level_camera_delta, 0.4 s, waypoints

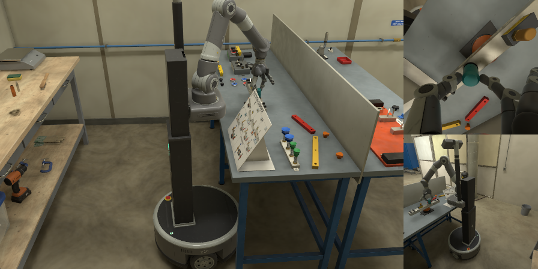R 347 908 2070, 1 100 0, 67 0 74, 36, tips 0 -31 176, 30 124 157, 0 29 178, -30 124 158. Base. Camera 1078, -1 51 86, 100 1 0

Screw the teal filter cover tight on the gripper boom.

R500500500500500500482t500521493i500487511m500468488r500487510 B500500500
